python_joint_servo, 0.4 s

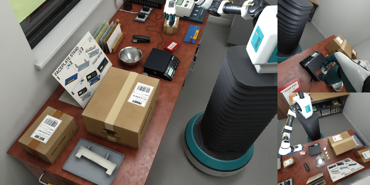R joints 34 53 84 91 -112 -71, 435 -442 285, 1 0 -100, 12 99 0, 17, tips 14 31 125, 24 62 125, 6 63 125, -10 43 56, -22 42 51. Torso joints 384. Base. Camera 688 934 1284, -1 -62 -79, -100 3 -1
arm.servo_j([0.598, 0.927, 1.464, 1.583, -1.954, -1.232])
arm.gripper.move(0.017)
arm.move_thumb(0.014, 0.031, 0.125)
arm.move_index(0.024, 0.062, 0.125)
arm.move_middle(0.006, 0.063, 0.125)
arm.move_ring(-0.010, 0.043, 0.056)
arm.move_little(-0.022, 0.042, 0.051)
torso.move(0.384)
base.move(0.000, 0.000, 0.000)

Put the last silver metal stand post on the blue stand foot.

arm.servo_j([0.597, 0.928, 1.468, 1.585, -1.954, -1.228])
arm.gripper.move(0.002)
arm.move_thumb(0.016, 0.054, 0.117)
arm.move_index(0.022, 0.051, 0.122)
arm.move_middle(0.005, 0.051, 0.120)
arm.move_ring(-0.011, 0.044, 0.055)
base.move(-0.033, -0.069, -0.100)
